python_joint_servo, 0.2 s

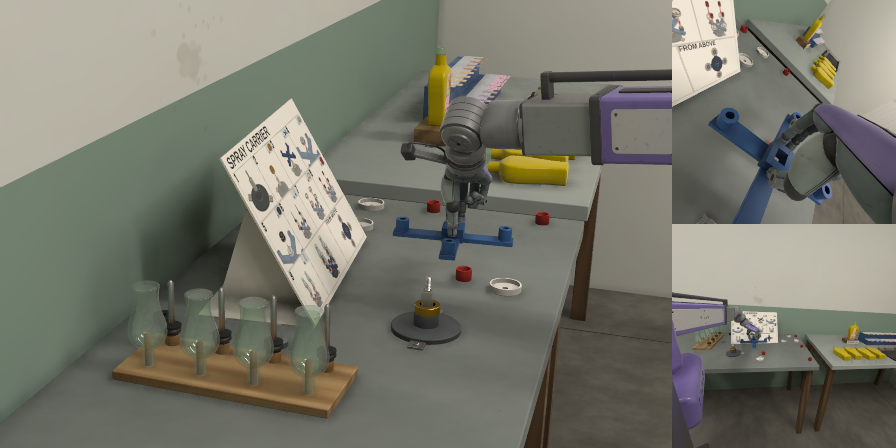R joints 33 82 84 -37 -72 79, 511 -414 123, 0 -1 -100, -23 -97 1, 30, tips 15 25 122, 23 70 123, 6 70 123, -8 28 64, -17 31 56. Torso joints 701. Base. Camera 802 1278 720, -5 -94 -33, -100 5 2
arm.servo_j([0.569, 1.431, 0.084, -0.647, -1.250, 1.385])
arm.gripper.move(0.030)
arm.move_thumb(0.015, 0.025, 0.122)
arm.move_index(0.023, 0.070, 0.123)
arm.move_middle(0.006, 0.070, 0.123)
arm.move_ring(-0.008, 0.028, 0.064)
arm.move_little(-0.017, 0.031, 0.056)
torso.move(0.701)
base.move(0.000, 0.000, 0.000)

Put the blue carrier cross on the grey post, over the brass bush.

arm.servo_j([0.466, 1.462, 0.081, -0.644, -1.370, 1.489])
arm.gripper.move(0.015)
arm.move_thumb(0.018, 0.053, 0.111)
arm.move_index(0.022, 0.056, 0.120)
arm.move_middle(0.005, 0.054, 0.118)
arm.move_ring(-0.008, 0.028, 0.063)
arm.move_little(-0.016, 0.030, 0.058)
